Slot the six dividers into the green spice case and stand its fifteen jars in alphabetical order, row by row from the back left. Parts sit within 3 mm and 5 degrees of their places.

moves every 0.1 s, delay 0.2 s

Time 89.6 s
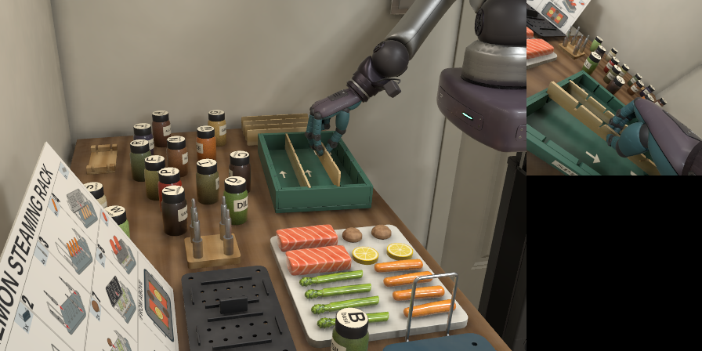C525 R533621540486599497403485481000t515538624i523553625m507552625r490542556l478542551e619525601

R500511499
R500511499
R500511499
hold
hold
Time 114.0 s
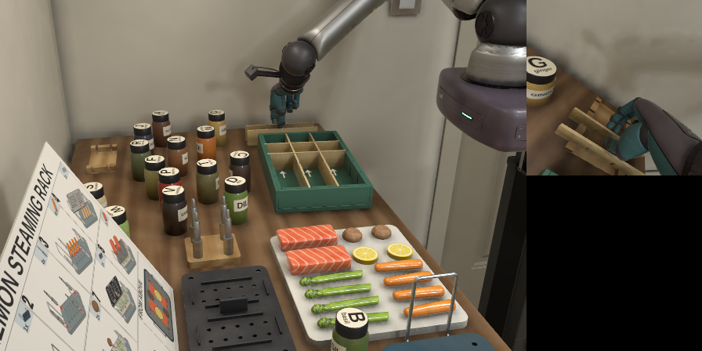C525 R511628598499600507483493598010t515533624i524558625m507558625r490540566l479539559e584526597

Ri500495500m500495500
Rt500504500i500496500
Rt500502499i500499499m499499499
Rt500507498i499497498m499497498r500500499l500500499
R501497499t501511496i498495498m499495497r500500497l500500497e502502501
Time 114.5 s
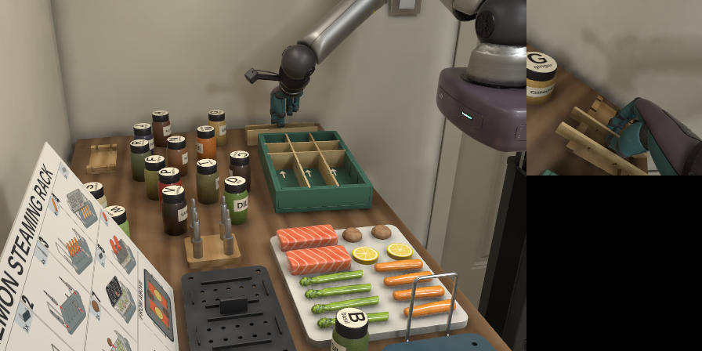C525 R511628598499600507483493598001t515536625i524553626m507553626r490540566l479539559e584526597

R501486499t501512496i498495498m500494497e507494501
R502473497i499494498r500500497l501500497
R504458489500500500500m500493497r500500497
R506451477m499494497l501501498
R510457461r500500497l500500498e503471490
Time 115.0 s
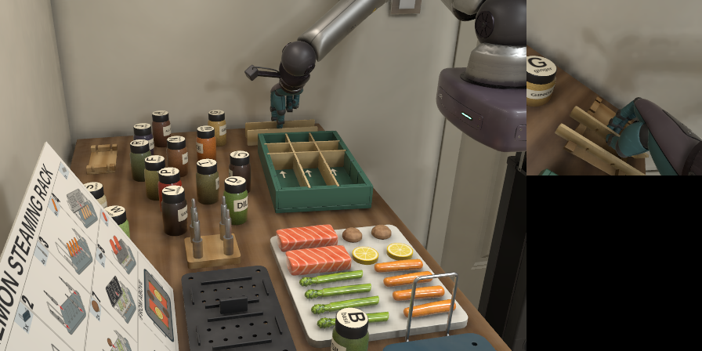C525 R511624598498600507483493598000t515538624i524552625m507552625r490540562l479539556e586523596

R513470447500501500500e494480490
R516484437r500501497l500500498e484490490
R517494432500502500500e474497489
R517499431e467503487
R517502430500502499500r499501499l500501499e461507485
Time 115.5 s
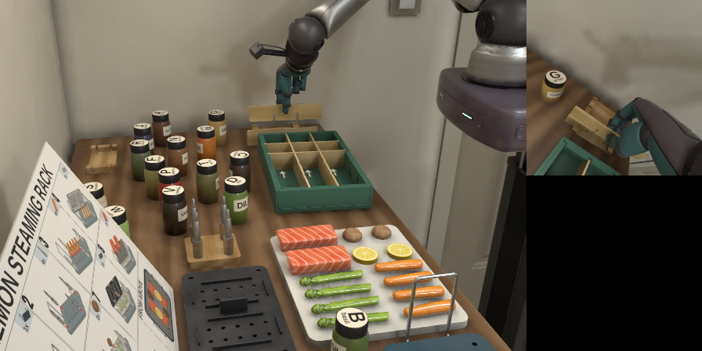C525 R515611580498600507484493598000t515537624i524552625m506552625r490540558l479540553e583515592

R518503430e458510483
R518503430e455512479
R518502431500502500500r500501499l500501499e452511474
R517503433e450501463
R515502442e456496463
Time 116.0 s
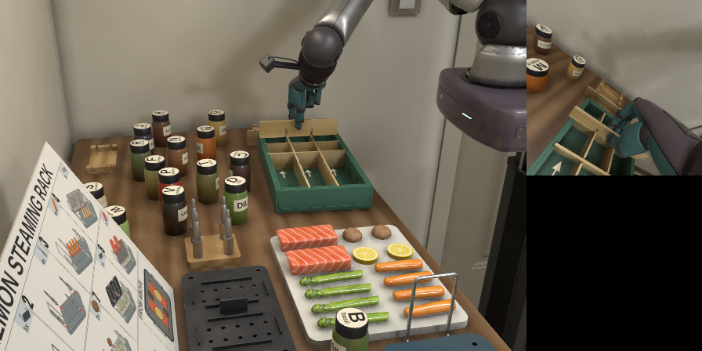C525 R522612553499600507486493599000t515537624i524552625m506552625r490541557l478541552e566518585

R512502454e465491465
R509500471e478493475
hold
hold
hold
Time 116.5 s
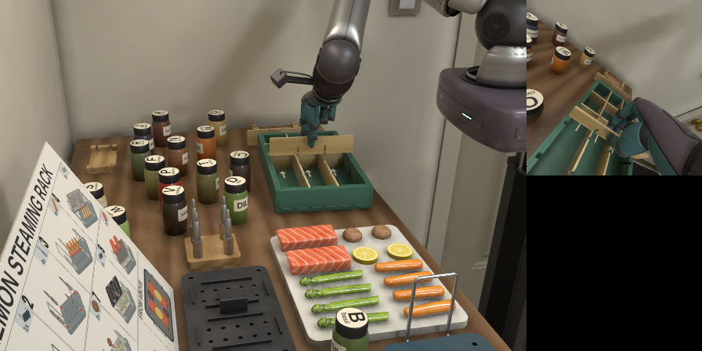C525 R527612533499600508488492599000t515537624i524552625m506552625r490542556l478542551e553516573

R501500500
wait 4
R501500501
hold
hold
R500504501499500498500
R500508502497500497500
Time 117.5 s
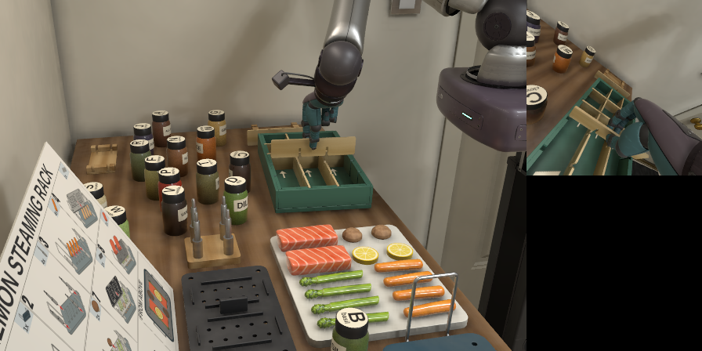C525 R527613532499600507488493599000t515537624i524552625m506552625r490542556l478542551e553516573

R499511502497500496500
R500511501498500497500
R499508500
R499505500
R500505500500500502500
